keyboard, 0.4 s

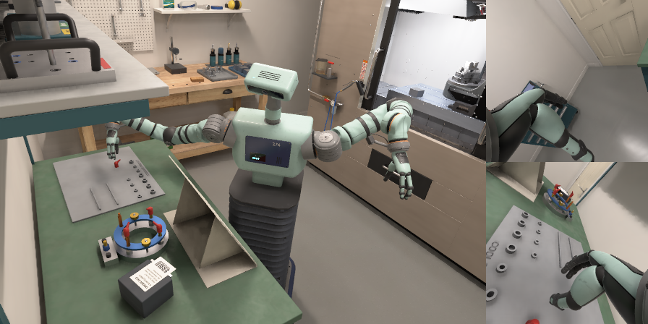R -566 778 1364, 0 100 -1, -3 -1 -100, 38, tips 13 14 105, 20 65 106, 6 64 105. L 514 578 877, 0 100 0, -19 0 98, 81, tips 13 10 103, 18 -89 104, 3 -90 105. Base. Camera 882, 2 50 87, 100 -5 0

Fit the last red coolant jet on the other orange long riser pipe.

R> a17 f22 w42 q7 x1
